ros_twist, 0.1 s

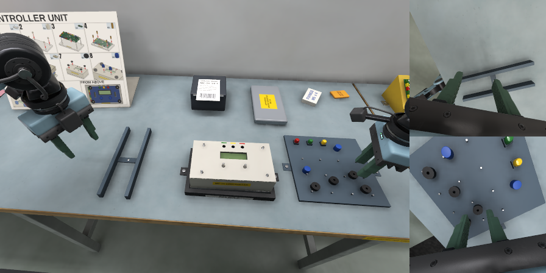R 489 -370 862, 1 1 -100, 96 -29 0, 32. L 470 319 916, -1 0 -100, 88 -48 -1, 55. Base. Head 4 50. Camera 195 5 1294, 64 5 -77, 7 -100 0

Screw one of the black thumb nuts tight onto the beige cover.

right_twist: {linear: {x: 0.004, y: -0.001, z: -0.021}, angular: {x: 0.00, y: 0.00, z: 0.00}}
right_gripper: {position: 0.032}
left_twist: {linear: {x: 0.000, y: 0.000, z: 0.000}, angular: {x: 0.00, y: 0.00, z: 0.00}}
left_gripper: {position: 0.055}
cmd_vel: {linear: {x: 0.000, y: 0.000}, angular: {z: 0.00}}
head: {pan: 0.00, tilt: 0.00}
